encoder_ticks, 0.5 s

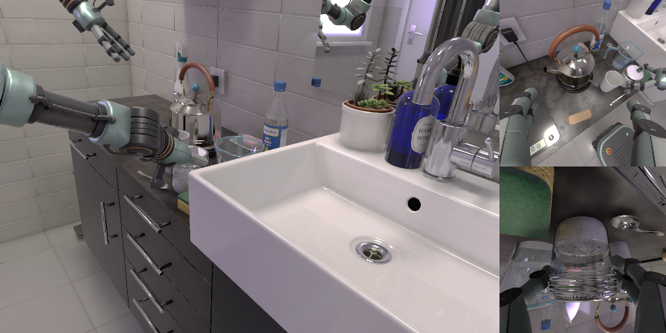R joints 1 -8 64 50 -27 -164, 543 -64 804, 69 44 -58, -54 84 0, 84, tips 0 -52 145, 12 49 147, -12 49 147. L joints -1 27 108 49 -69 65, 526 254 1005, 51 -42 -75, -56 -83 8, 126, tips 0 75 145, 12 -74 147, -12 -74 147. Torso joints 864. Camera 138 -742 1156, 60 69 -41, 77 -63 7
2060,1954,2782,2621,1739,181,84,0,-52,145,12,49,147,-12,49,147,2035,2351,3280,2603,1258,2789,126,0,75,145,12,-74,147,-12,-74,147,864

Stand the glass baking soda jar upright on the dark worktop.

1987,1965,2908,2575,1694,243,88,0,-54,145,12,52,147,-12,51,147,2035,2352,3280,2603,1258,2790,126,0,75,145,12,-74,147,-12,-74,147,864
